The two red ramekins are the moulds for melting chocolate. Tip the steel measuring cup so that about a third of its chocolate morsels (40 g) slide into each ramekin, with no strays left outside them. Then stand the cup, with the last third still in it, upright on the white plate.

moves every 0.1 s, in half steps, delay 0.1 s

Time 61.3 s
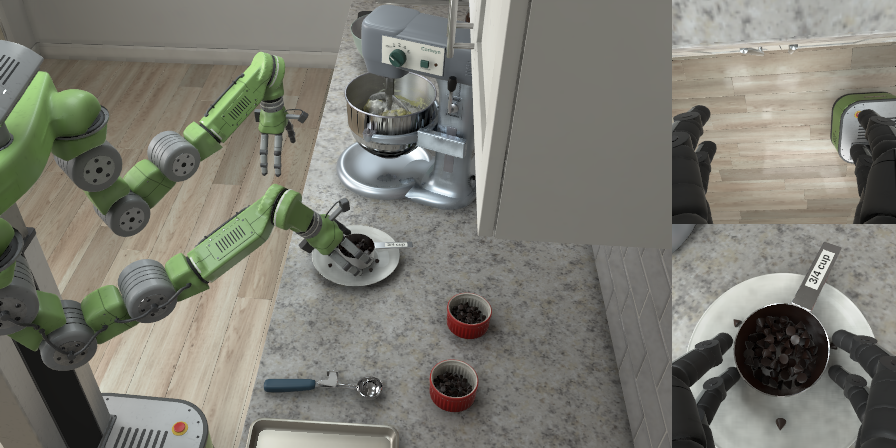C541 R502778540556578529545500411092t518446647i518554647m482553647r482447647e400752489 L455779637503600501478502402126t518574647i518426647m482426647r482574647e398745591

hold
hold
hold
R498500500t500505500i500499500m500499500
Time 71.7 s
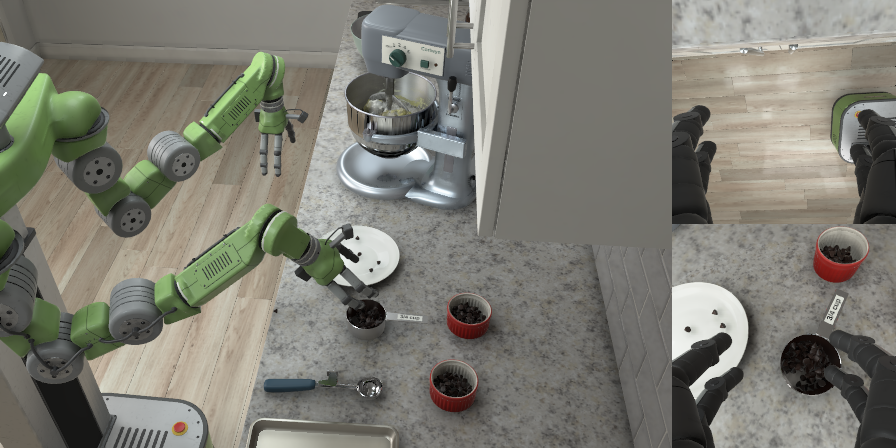C541 R504761502560577522535500406080t519448647i518544645m482542644r482456645e400748474 L455779637503600501478502402126t518574647i518426647m482426647r482574647e398745591

R503502537500496500500t500509497i500488487m500489489r500512487
R503500535500496498500t500509492i500489491m500490493r500510491
R501502536t500509489i500490496m500490498r500510496
R501502536502498498500t500511487i500491499m500489499r500510499
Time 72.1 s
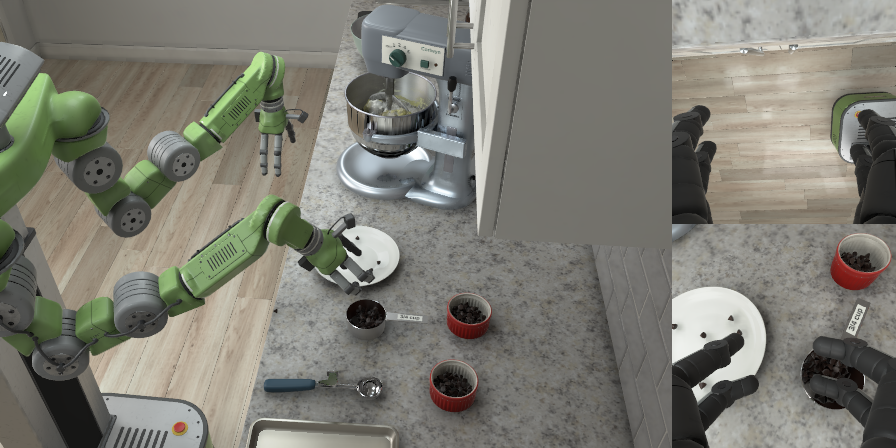C541 R505761510560577523537500407052t518461641i518528631m482527631r482472631e401748478 L455779637503600501478502402126t518574647i518426647m482426647r482574647e398745591

R503502537502496498500t500510492i500495500m500495500r500505500
R503504535t500508496i500495500m500495500r500505500
R503504535500496498500t500506499i500496500r500504500
R503506537t500505499m500498500
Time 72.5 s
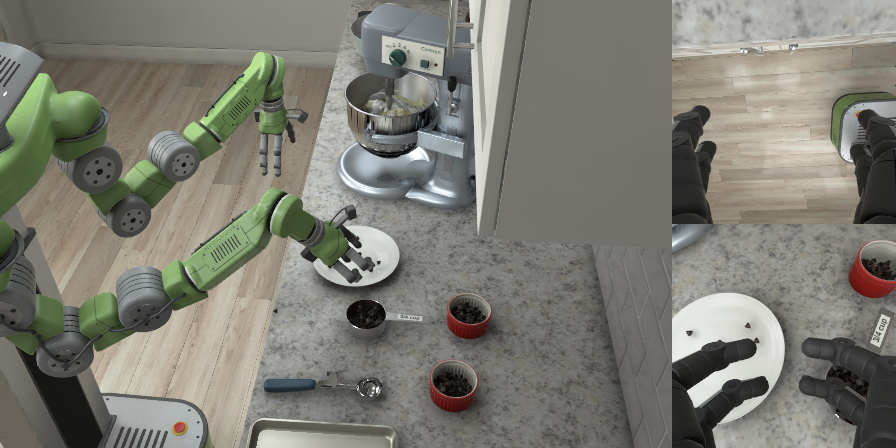C541 R506762518560576525538500408032t518473631i518521631m482519631r482480631e402747481 L455779637503600501478502402126t518574647i518426647m482426647r482574647e398745591

R503506535500498498500t500507500i500498500
R501506535502498498500t500506500
R501508535502496498500t500501500i500499500m500499500r500501500
R503508535t500501498i500495498m500496498r500504498
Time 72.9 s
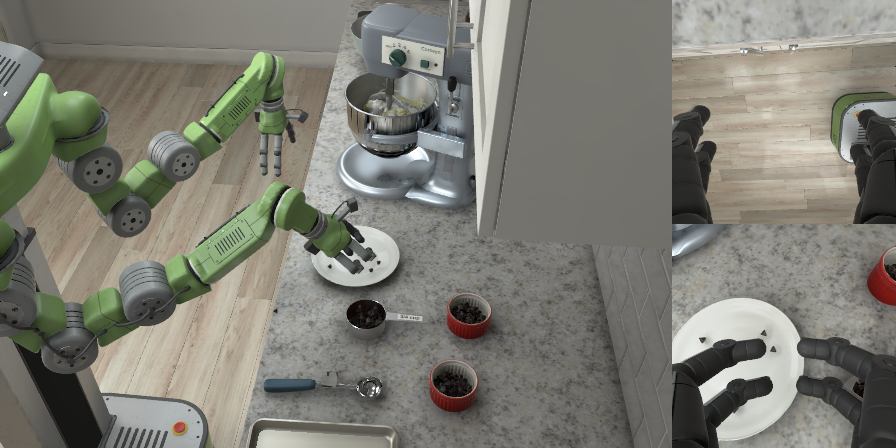C541 R507764525560576526540500408022t519480631i518518631m482518631r482482631e403747484 L455779637503600501478502402126t518574647i518426647m482426647r482574647e398745591

R503510535500496498500t500502500i500499500m500501500r500499500
R501510535i500501500m500501500r500499500
R501510533m500502501r500498501
R501510535500496498500
